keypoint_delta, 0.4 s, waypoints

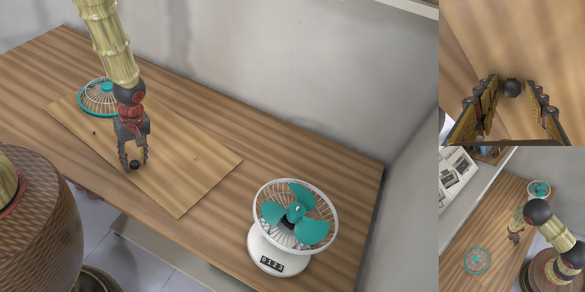R -163 833 697, -1 100 -1, 87 1 49, 44. Camera 866, 9 72 69, 99 -12 0

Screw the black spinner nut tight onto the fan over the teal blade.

R500501500521501513480501488
